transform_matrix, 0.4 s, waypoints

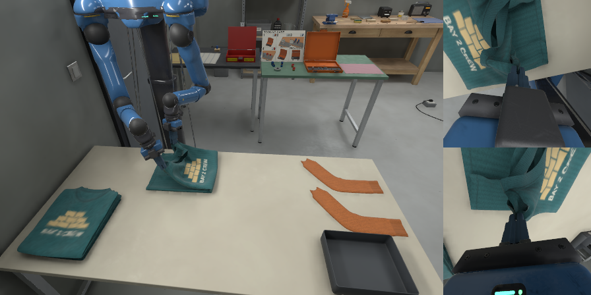R 479 167 132, 5 34 -94, -42 86 29, 4. L 281 163 132, 22 0 -98, -42 -90 -9, 5. Base. Camera 1286 576 907, -78 -12 -62, -13 99 -3
right matrix: -0.908 -0.416 0.053 0.479 -0.374 0.862 0.342 0.167 -0.188 0.291 -0.938 0.132; gripper: 0.004
left matrix: 0.883 -0.416 0.218 0.281 -0.426 -0.905 -0.002 0.163 0.198 -0.091 -0.976 0.132; gripper: 0.005
base: 0.000 0.000 0.000

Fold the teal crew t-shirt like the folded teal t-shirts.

right matrix: -0.859 -0.512 -0.002 0.481 -0.484 0.810 0.330 0.147 -0.168 0.284 -0.944 0.116; gripper: 0.006
left matrix: 0.837 -0.516 0.185 0.283 -0.524 -0.852 -0.003 0.142 0.159 -0.095 -0.983 0.117; gripper: 0.006
